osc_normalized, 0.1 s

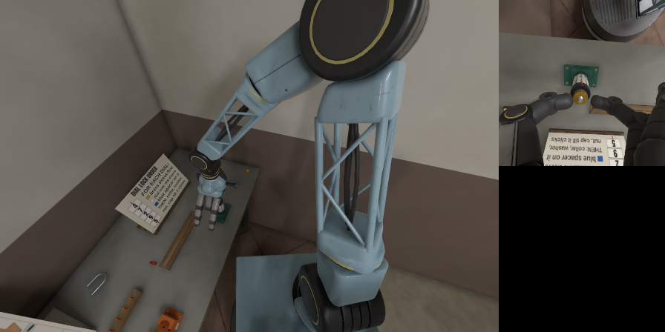R 422 316 126, -1 0 -100, -94 34 1, 27, tips 0 -26 158, 30 124 157, 0 24 160, -30 124 157. Base. Camera 17 200 819, 64 -3 -76, -4 -100 0

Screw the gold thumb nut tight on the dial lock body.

[-0.004, 0.001, 0.001, -0.003, 0.007, 0.303, 0.64, 0.000, 0.000, 0.000, 0.000, 0.000, 0.000, 0.000, 0.000, 0.000, 0.000, 0.000, 0.000, 0.000, 0.000, 0.000]
